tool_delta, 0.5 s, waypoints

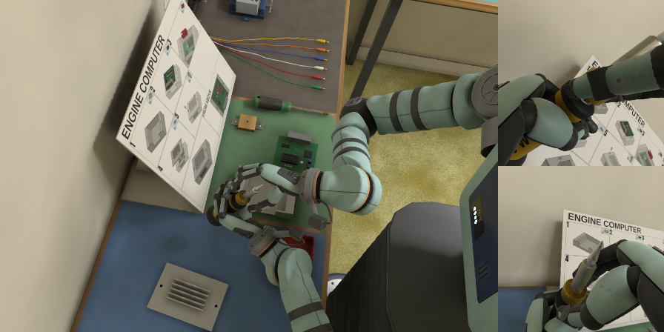R 40 743 366, -65 74 -20, -62 -36 69, 35, tips 12 16 104, 18 64 106, 4 63 105. L 10 777 412, -17 -20 96, 97 14 20, 0, tips 12 -41 100, 17 -34 102, 3 -37 102. Base. Camera 1736, 6 86 50, 100 -6 0

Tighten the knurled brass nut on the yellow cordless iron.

R501500499521500453502t500499500i499500500m500500500 L500500500500500500500t515472480i497525480m501509494 B500501500
